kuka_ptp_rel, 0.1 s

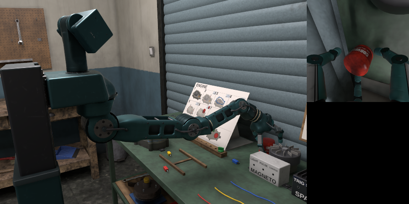R joints 1 71 35 -27 -51 -133, 822 -53 46, 41 1 -91, -73 60 -32, 94, tips 0 -56 153, 47 27 152, -48 28 152. Torso joints 487. Base. Camera -97 -761 520, 43 87 -24, 89 -45 -5

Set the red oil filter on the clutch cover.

PTP_REL {A1 0.00, A2 0.05, A3 -0.14, A4 -0.02, A5 0.07, A6 0.04}
GRIP(94.1)
